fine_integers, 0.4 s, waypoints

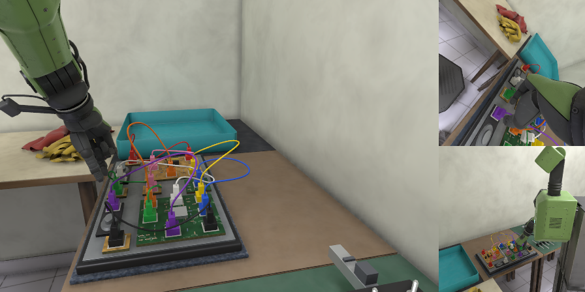R 192 -298 119, 0 -30 -95, 80 57 -18, 16, tips 15 25 125, 15 69 125, 7 44 75, -10 40 66. Base. Camera -200 -754 359, 85 41 -32, 43 -90 -1
19223,-29771,11943,13415,26598,-4046,1628,1521,2501,12462,1488,6884,12542,663,4375,7470,-970,3981,6636,0,0,0

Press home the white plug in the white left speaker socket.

19106,-29694,12880,13305,26498,-4564,1632,1489,2465,12399,1469,6916,12485,663,4373,7382,-972,3980,6647,0,0,-7
